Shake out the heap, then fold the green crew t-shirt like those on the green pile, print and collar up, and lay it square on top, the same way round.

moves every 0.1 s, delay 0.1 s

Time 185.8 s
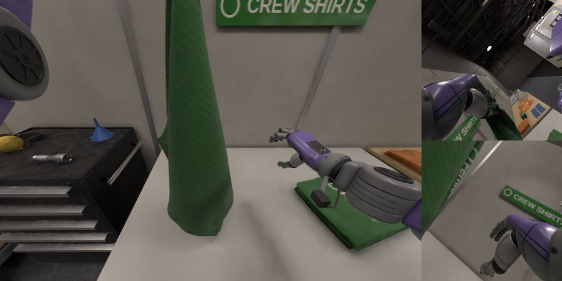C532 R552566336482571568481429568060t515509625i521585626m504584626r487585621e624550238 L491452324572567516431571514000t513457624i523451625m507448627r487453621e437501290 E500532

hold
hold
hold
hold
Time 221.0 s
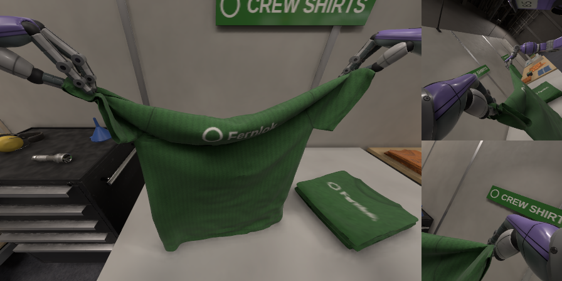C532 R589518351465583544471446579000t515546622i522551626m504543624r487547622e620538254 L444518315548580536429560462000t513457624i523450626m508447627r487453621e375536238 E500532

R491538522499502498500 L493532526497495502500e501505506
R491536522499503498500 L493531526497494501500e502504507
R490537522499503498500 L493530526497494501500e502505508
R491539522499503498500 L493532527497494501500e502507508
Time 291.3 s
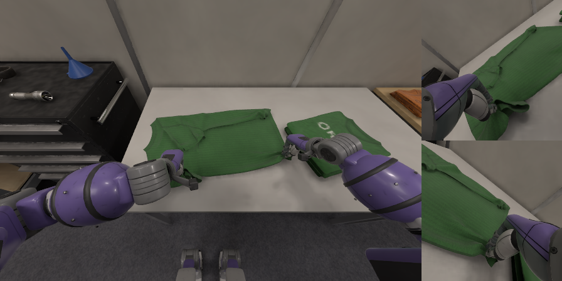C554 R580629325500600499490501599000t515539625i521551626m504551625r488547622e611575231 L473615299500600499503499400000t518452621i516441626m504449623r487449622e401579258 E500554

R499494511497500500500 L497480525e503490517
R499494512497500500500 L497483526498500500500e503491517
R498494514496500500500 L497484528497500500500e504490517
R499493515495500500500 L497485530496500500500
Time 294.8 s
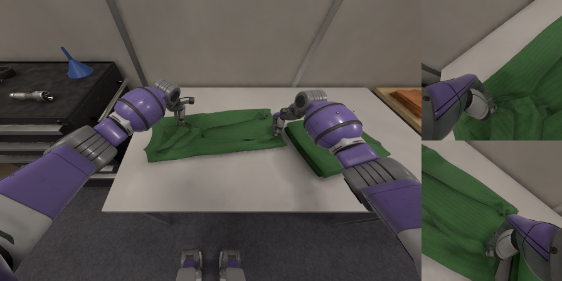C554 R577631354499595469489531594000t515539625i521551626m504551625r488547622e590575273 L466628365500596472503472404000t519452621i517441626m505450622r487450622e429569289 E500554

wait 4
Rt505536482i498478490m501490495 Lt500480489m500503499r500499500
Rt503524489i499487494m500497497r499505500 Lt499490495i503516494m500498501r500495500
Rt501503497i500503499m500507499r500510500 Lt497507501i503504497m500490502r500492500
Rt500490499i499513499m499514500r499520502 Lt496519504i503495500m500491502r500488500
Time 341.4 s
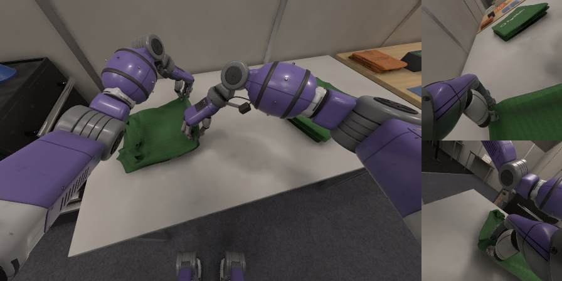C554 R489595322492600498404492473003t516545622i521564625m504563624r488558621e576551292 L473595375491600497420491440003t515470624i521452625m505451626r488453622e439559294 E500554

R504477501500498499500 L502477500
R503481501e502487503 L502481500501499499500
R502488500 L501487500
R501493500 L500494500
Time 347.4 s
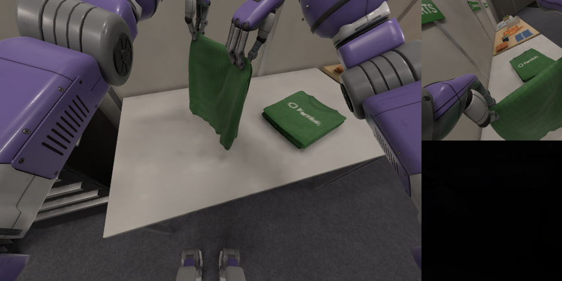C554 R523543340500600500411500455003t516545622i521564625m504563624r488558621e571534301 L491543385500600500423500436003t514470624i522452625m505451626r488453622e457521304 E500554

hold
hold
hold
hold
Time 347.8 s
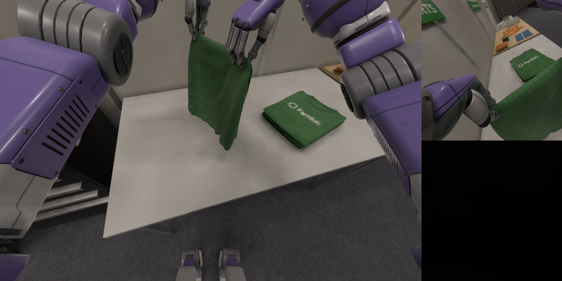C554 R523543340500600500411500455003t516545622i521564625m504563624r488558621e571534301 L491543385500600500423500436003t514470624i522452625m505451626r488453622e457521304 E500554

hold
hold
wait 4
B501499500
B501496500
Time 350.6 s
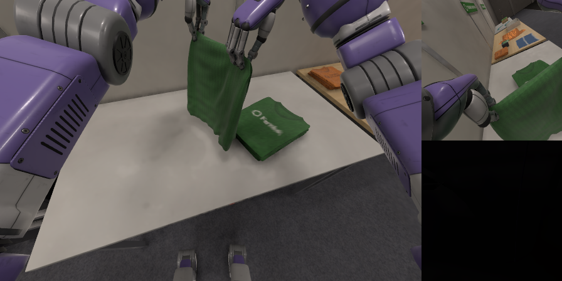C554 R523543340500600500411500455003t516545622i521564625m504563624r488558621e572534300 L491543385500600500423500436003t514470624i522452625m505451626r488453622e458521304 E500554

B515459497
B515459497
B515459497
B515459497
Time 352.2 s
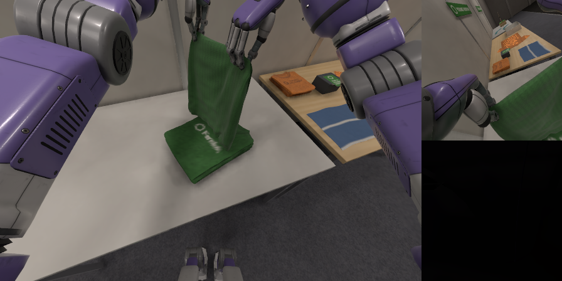C554 R523543340500600500411500455003t516545622i521564625m504563624r488558621e571534301 L491543385500600500423500436003t515470624i522452625m505451626r488453622e457521304 E500554

B511470498
B510472498
B510474498
B510475498
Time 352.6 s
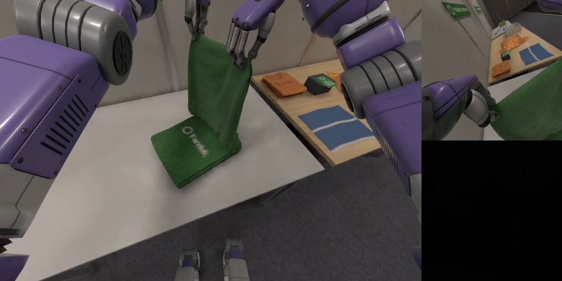C554 R523543340500600500411500455003t516545622i521564625m504563624r488558621e570534300 L491543385500600500423500436003t515470624i522452625m505451626r488453622e456521303 E500554

B508477498
B507479498
B507482499
B506484499
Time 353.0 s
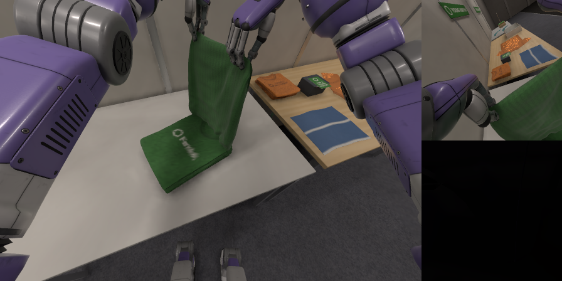C554 R523543340500600500411500455003t516545622i521564625m504563624r488558621e570534300 L491543385500600500423500436003t515470624i522452625m505451626r488453622e456521304 E500554

B505486499
B504489499
B504491499
B503493499
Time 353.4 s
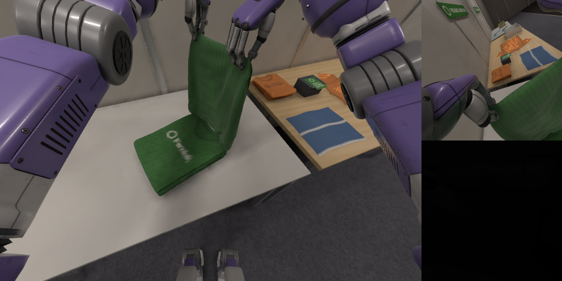C554 R523543340500600500411500455003t516545622i521564625m504563624r488558621e571534300 L491543385500600500423500436003t515470624i522452625m505451626r488453622e457521304 E500554

B502496500
hold
hold
hold
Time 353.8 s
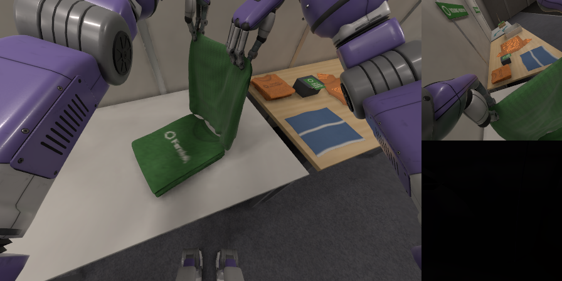C554 R523543340500600500411500455003t516545622i521564625m504563624r488558621e571534300 L491543385500600500423500436003t515470624i522452625m505451626r488453622e457521304 E500554

hold
hold
hold
hold
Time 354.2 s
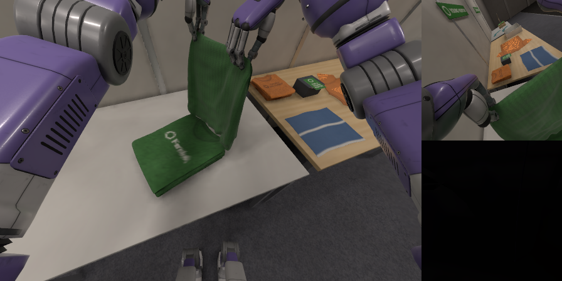C554 R523543340500600500411500455003t516545622i521564625m504563624r488558621e571534300 L491543385500600500423500436003t515470624i522452625m505451626r488453622e457521304 E500554

hold
hold
hold
hold
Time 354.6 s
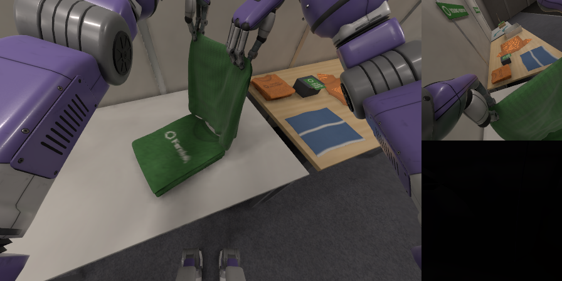C554 R523543340500600500411500455003t516545622i521564625m504563624r488558621e571534301 L491543385500600500423500436003t515470624i522452625m505451626r488453622e457521304 E500554

hold
hold
hold
hold
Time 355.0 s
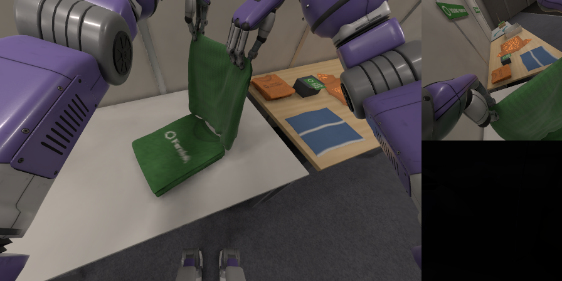C554 R523543340500600500411500455003t516545622i521564625m504563624r488558621e571534301 L491543385500600500423500436003t515470624i522452625m505451626r488453622e457521304 E500554

hold
hold
hold
R504501505e502494500 L505501505502500498500
R509502511e503488500 L509502511504500495500
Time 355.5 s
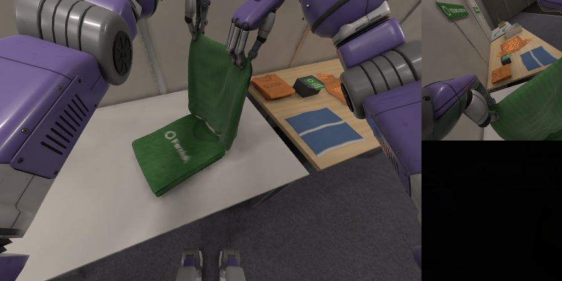C554 R523543340500600500411500455003t516545622i521564625m504563624r488558621e572533301 L491543385501600501423501436003t515470624i522452625m505451626r488453622e458520304 E500554

R513504516e503486500 L512504515506500492500
R514507517e502487500 L513507516507500490500
R511511513e503492499 L511512513507501490500e493520503
R508513508e505496498 L507513508507501491500
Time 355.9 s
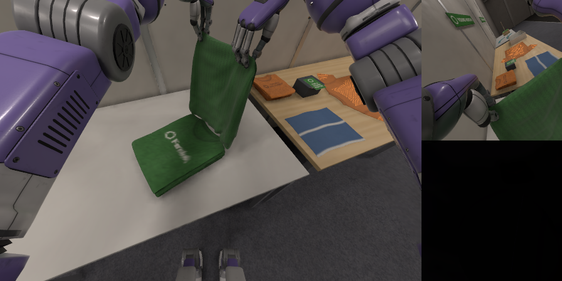C554 R528545346500600499411500455003t516545622i521564625m504563624r488558621e572529300 L496545390511599508424513437003t515469624i522451625m505451627r488453622e459519304 E500554

R506520505e508502497 L504522504506501492500
R503524502e509506497 L502525502505501492500
R498523498e508510497 L497525498504501494500
R493517495 L491518494504501496500i497521489
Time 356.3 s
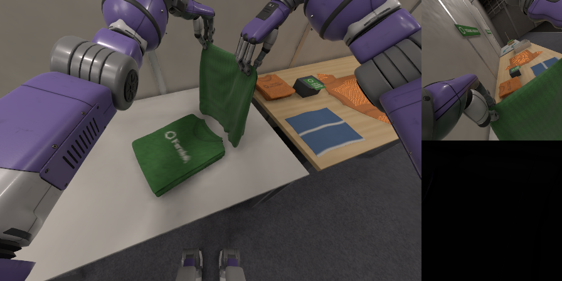C554 R530555348500600500411500455003t516545622i521564625m504563624r488558621e576531299 L498555393524596517426529440003t515469624i522451625m505451627r488453622e452540304 E500554

R486513490 L484513489503502497500
R481508486 L480509486
R479504485 L479504485501501499500
R480502485 L480502485
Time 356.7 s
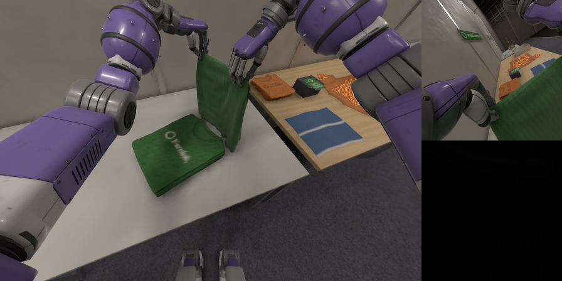C554 R525560345500600500411500455003t516545622i521564625m504563624r488558621e577535298 L493560389527594520426534442003t515468624i521450625m505450627r488453622e447550302 E500554

R480501485 L480501485500501500500
R480500485 L479501486
R480500486 L480501486499501500500e480509493
R480501486500500500500 L480501486
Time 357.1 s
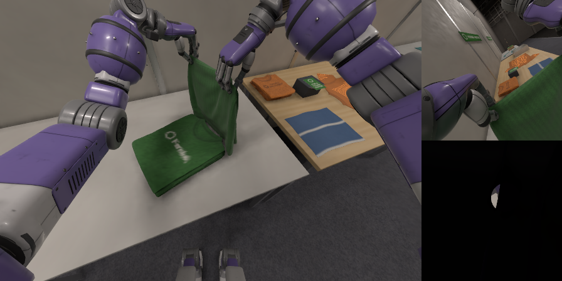C554 R515560337500600500411500455003t516545622i521564625m504563624r488558621e577538298 L483560382528594520425535443003t515468624i521450625m505450627r488453622e437558297 E500554

R480503485e498502501 L480503486500501500500
R480504486500500499500 L480504486
R481506486501500499500 L480506486500501500500
R481507486 L481507487
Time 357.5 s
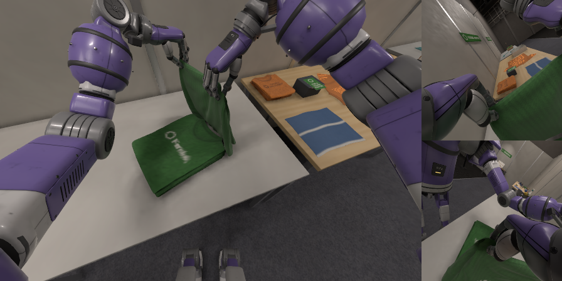C554 R507562331502600501411502455003t516545622i521564625m504563624r488558621e575539299 L475562376528594520425534444003t515468624i521450625m505450627r488453622e430563293 E500554

R481508486 L481508487500501500500
R482508487500500499500 L482509487
R485508489 L485508489500501500500
R490505492 L489505493
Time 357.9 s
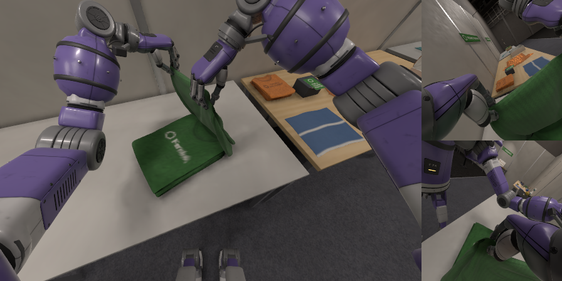C554 R499565326503600502411503455003t516545622i521564625m504563624r488558621e573541299 L467565371528594520424535445003t515468624i521450625m505450627r488453622e424568288 E500554

R495502496 L495502497
R499501499501500500500
hold
R500500500500500500500 L500500500
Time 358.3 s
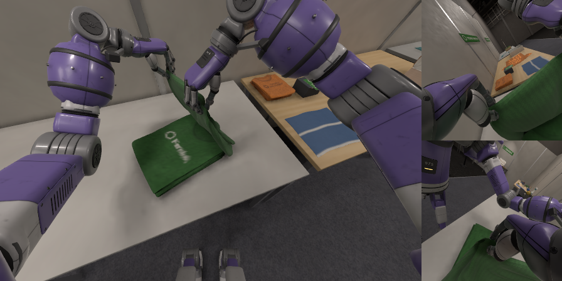C554 R497566324503600502411504455003t516545622i521564625m504563624r488558621e572542299 L465566369528594520424535445003t515468624i521450625m505450627r488453622e423568287 E500554

R500499500
hold
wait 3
R496503498 L496503497
R492506495501500499500 L492506495
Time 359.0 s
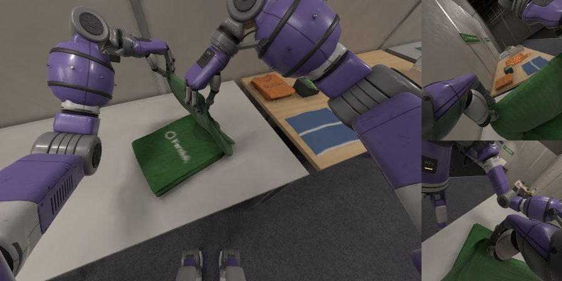C554 R496567324503600502411503455003t516545622i521564625m504563624r488558621e572542299 L464567369528594520424534445003t515468624i521450625m505450627r488453622e423569287 E500554

R488510491502500498500 L488510492
R486512489502500497500 L486511490501501499500
R485513489502500497500 L485513489
R484513489502500498500 L485513490
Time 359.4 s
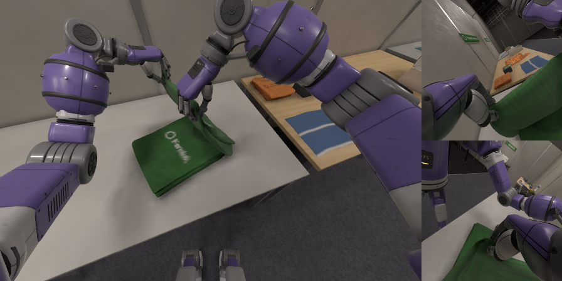C554 R492571321506600504411508455003t516545622i521564625m504563624r488558621e570543300 L459571366529594520424535446003t515468624i521450625m505450627r488453622e420572284 E500554

R485514489501500498500 L485514490
R485514489501500498500e491502502 L485514490
R485514489502500497500 L485514490501501499500
R485513490502500497500 L485514490
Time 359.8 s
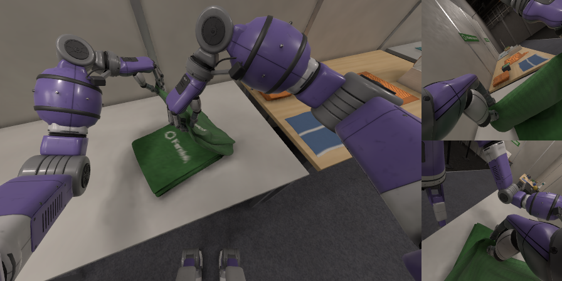C554 R485577316510599507411512455003t516545622i521564625m504563624r488558621e566545300 L453577361529593521424536446003t515468624i521450625m505450627r488453622e416576278 E500554

R485514489502500498500 L485515490
R485515490502500498500 L486515490
R486515490502500498500i499483494 L486515490501500499500
R486515490502500497500 L486514491501501499500
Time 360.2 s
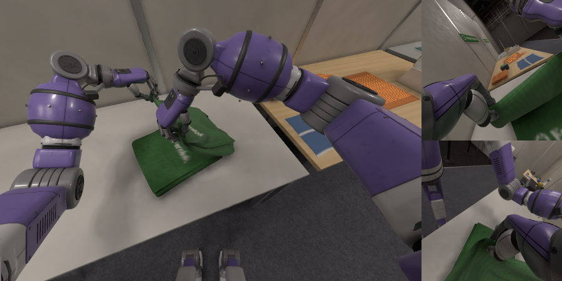C554 R478584312514598510412517456003t516545622i521564625m504563624r488558621e560547301 L446584357531593522424538447003t515468624i521450625m505450627r488453622e412580270 E500554

R486515489502500497500 L486515491
R486515490502500497500 L486516490500501500500
R486515490503500497500 L486516490
R486516490503500497500 L486516490501501500500
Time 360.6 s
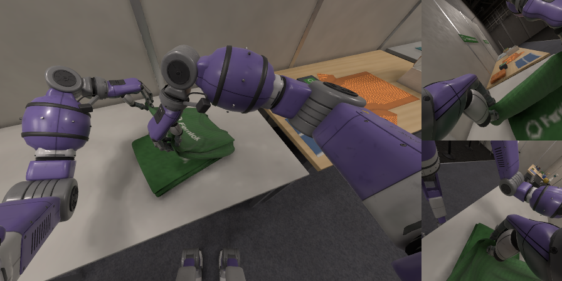C554 R473589308518598512413522456003t516545622i521564625m504563624r488558621e556549301 L441589353531592522423538448003t515468624i521450625m505450627r488453622e410582266 E500554

R487516490502500497500 L487516490
R487516490502500497500 L487516491501501499500
R486516490502500497500 L487516491
R486516490502500497500 L487516491
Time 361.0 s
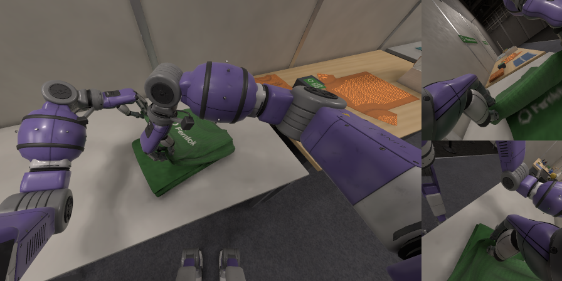C554 R468596304523596516414528457003t516545622i521564625m504563624r488558621e549551301 L436596349533592523423540450003t515468624i521450626m505450627r488453622e409584261 E500554

R487516490502500497500 L486517491
R487516491503500498500 L487516491501501500500
R487517491503500498500 L488516491
R487517490502500497500 L487517491501501499500
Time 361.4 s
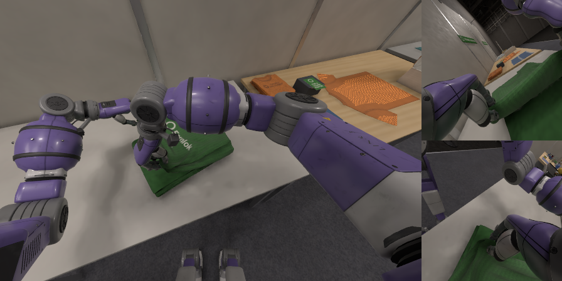C554 R462603300527594519415533458003t516545622i521564625m504563624r488558621e542554300 L430603345533591523423540451003t515468624i521450626m505450627r488453622e407586256 E500554

R487517490502500497500 L487517491
R487516491502500497500e483502497 L487517491501500499500
R488516491502500498500 L488516491501500499500
R487517490502500498500 L487518491
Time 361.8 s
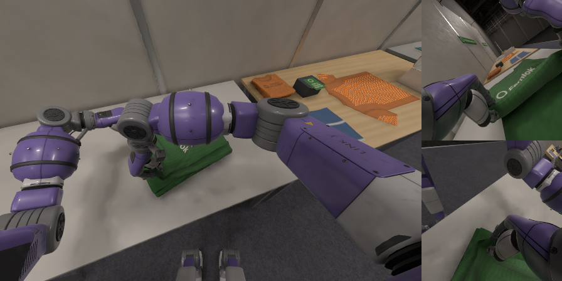C554 R457611296531592522417538459003t516545622i521564625m504563624r488558621e535555298 L425611341534591525423542452003t515468624i521450626m505450627r488453622e407587252 E500554

R487516491502500498500 L488516492501501499500
R487517491502500497500 L488517491
R488517491502500497500e483511489 L487517491501500499500
R488516491502500498500e484516487 L487516491501500499500
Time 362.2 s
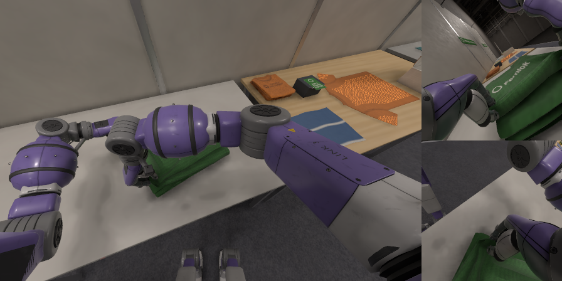C554 R451618293535590524418542460003t516545622i521564625m504563624r488558621e527558296 L420618338536590525423544453003t515468624i521450625m505450627r488453622e406588249 E500554

R490513492502500499500e488515488 L491514493
R493509495501500499500e491511491 L494510495
R496506497 L496508497
Rm500491497
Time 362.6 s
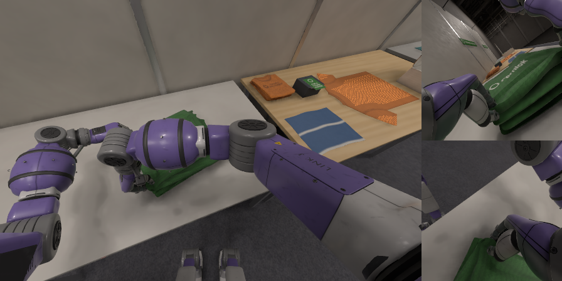C554 R447623290537589526419545461004t515545622i521564625m504563625r488558621e521564291 L416622335537589527424546454004t515469624i521451625m505449627r488453622e406589248 E500554

hold
hold
hold
hold
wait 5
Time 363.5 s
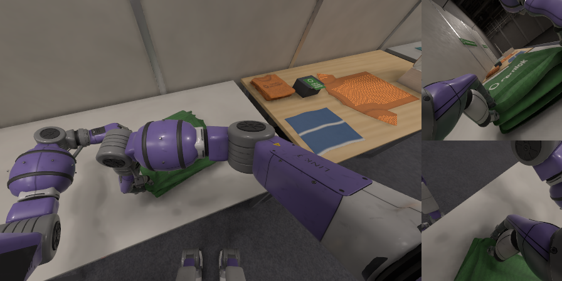C554 R447623290537589526419545461004t515545622i521565625m503563625r488558621e521564291 L416622335537589527424545454004t515469624i521451625m505450627r488453622e406589248 E500554

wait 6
R500499500 L499501499
R499497499 L498499498
R497497497 L496499497
R494498495 L494499495
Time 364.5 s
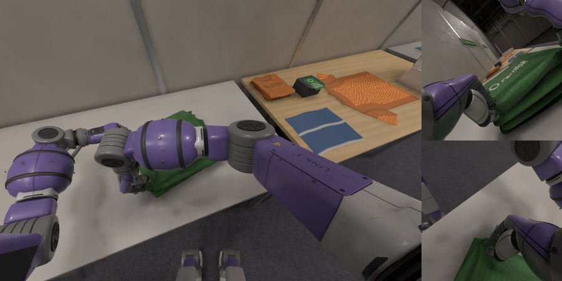C554 R447622289537589526419545461003t515545622i521564625m504563625r488558621e520564290 L415621335537589526424545454004t515469624i521451625m505450627r488453622e405589247 E500554

R494499494 L493500494
R495500495 L494501495
R497501497i499483494
L499501499500500500500
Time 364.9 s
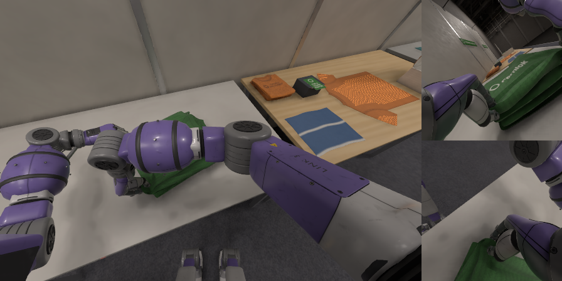C554 R445621287537589526419545461003t515545622i521564625m504563625r488558621e519564290 L413621333537589526424545454003t515469624i521451625m505450627r488453622e404588246 E500554

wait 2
Rt504522489i500485495m501493497r500499500 Lt503468487i498518491m500511494r499498500
Rt502505497i501493498m501498499r500504500 Lt501482494i499503498m499500497r499490501
Rt500485501i501503500m500505500r500510501 Lt500498499i500489500m499488499r500486500
Rt500479502i501506500m500507500r500510501 Lt500505500i500485500m500488500r500485500
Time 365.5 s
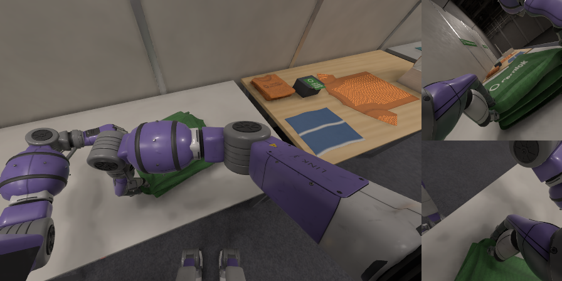C554 R445621287537589526419545461004t515544622i520564625m504563625r488560621e518564290 L413621333537589527424545454004t515468624i521449626m504448627r487450622e404588245 E500554

Rt500478502i500508501m500507501r500508500 Lt500507501i500485499m500487499r501490499
Rt500487501 Lt500507501r500493500
Rt500497500i500501500m500501500 Lt500502500i500497500m500497499
Rt500501500 Li500501500r500498500
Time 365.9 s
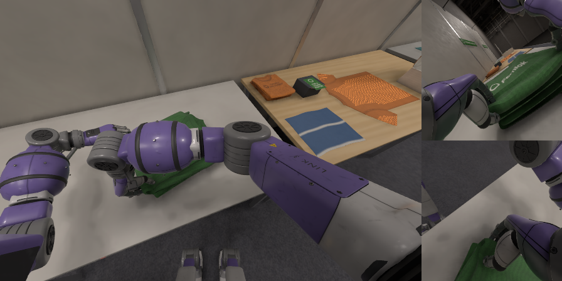C554 R445621287537589526419545461035t515521624i521571626m504571626r488571621e519564290 L413621332537589526424545454026t515474624i521432625m504433625r488434622e404588245 E500554

Lt500499500
Li500501500
Rt500501500 Lt500496499r500504500
Lt500492499i500503500m500501500
Lt501492498r500504500
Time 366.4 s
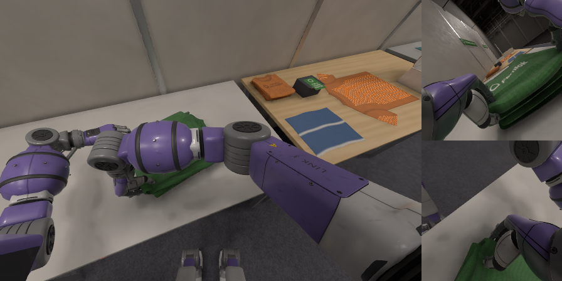C554 R445621287537589526419545461032t515523624i521570625m504570625r488571621e519564290 L413621333537589526424545454023t515471624i521434625m504433625r488435622e404588245 E500554

Lm500502500
R497499498 L497500498t500499500r500502500
R493498495 L493499495t500502501
R490496493 L489497492i500499500
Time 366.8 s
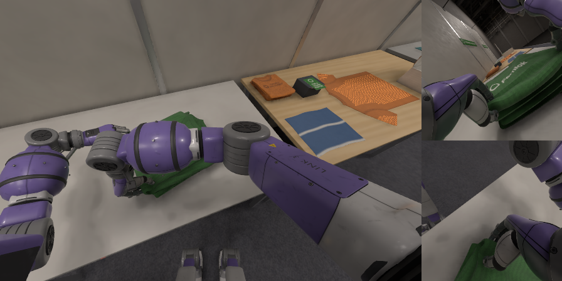C554 R444621286537589526419545461032t515523624i521570625m504570625r488571621e517563289 L412621332537589526424545454016t516466623i521436625m504435625r488439622e404588245 E500554

R490493493500500501500 L486494490499500501500t500502501r500501500
R492489495499500502500 L485490491498500502500r500501500
R495485497497500504500 L487486493496499504500
R498482498496500505500 L488482495495498506500t500505500i500499500m500498500r500494500
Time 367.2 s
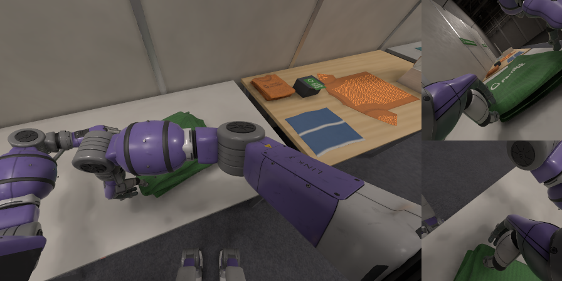C554 R440618284535590525419543461032t515523624i521570625m504570625r488571621e515563288 L406618328535590525423543453018t515468624i521435625m504435625r488440622e401586243 E500554

R500480499496500505500 L490479496494498507500
R500479500496500505500e508493508 L492479497494498506500
R500479501496500505500e509487511 L493480498494498506500
R503480503496500506500e512484512 L494480499494498507500
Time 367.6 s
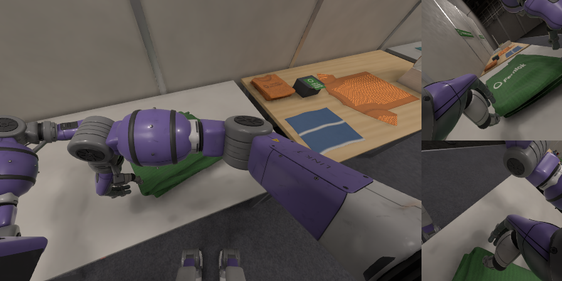C554 R440609284528594520416534458032t515523624i521570625m504570625r488571621e518561291 L402609326525595518421531447024t515473624i521434625m504433625r488434622e396582241 E500554

R505480505496500506500e516483513 L495478500494498508500
R508480506496500506500e518483513 L496479501494497508500
R510480508495500506500e520483513 L496480502494497507500
R509482508496500505500e518485510 L497482503495498506500
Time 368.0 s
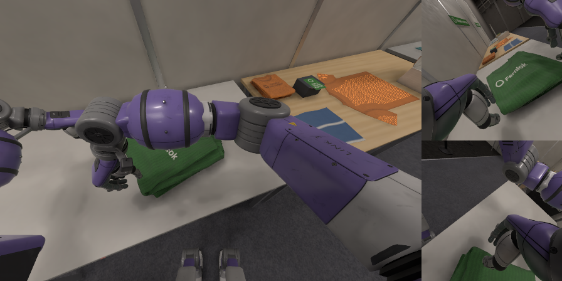C554 R442599286518597513413522456032t515523624i521570625m504570625r488571621e527552298 L399599326512599509421515441024t515473624i521434625m504433625r488433622e390575243 E500554

R507487507497500504500e514489507 L499486503496498505500
R504492504498500502500e509493504 L500491501
R502496502e503496502 L500497500499499501500
hold
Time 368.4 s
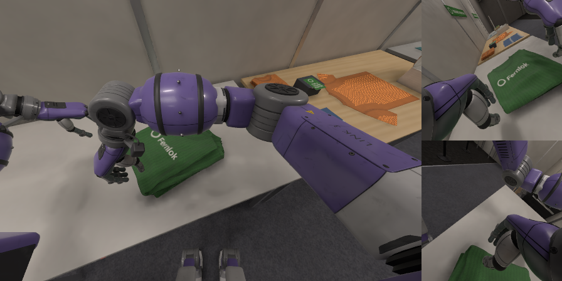C554 R444595288514598510412517456032t515523624i521570625m504570625r488571621e531548300 L399595327507600505421509439024t515473624i521434625m504433625r488433622e389572245 E500554

L499500500500500500500
hold
L500500500
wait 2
R499500499
hold
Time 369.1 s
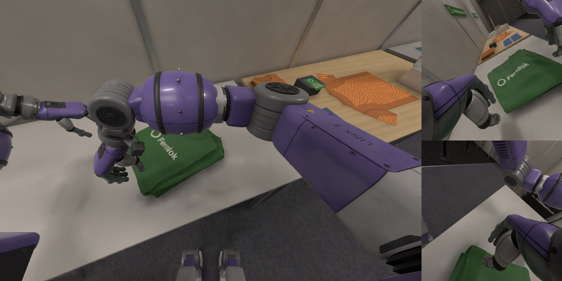C554 R444595288514598510412518456032t515523624i521570625m504570625r488571621e531548300 L398595327507600505421509439024t515473624i521434625m504433625r488433622e389572245 E500554

hold
hold
R508500507499501501500
R518499514499501502500e522497505
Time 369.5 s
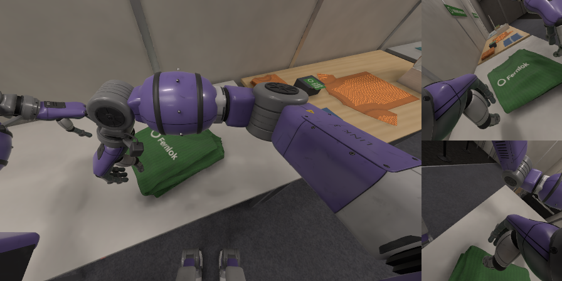C554 R444595288514598510412517456032t515523624i521570625m504570625r488571621e532548300 L398595327507600505421509439024t515473624i521434625m504433625r488433622e389572245 E500554

R528498521498501503500e533496506
R534497526498502503500
R537498529498502503500
R538499530498502503500
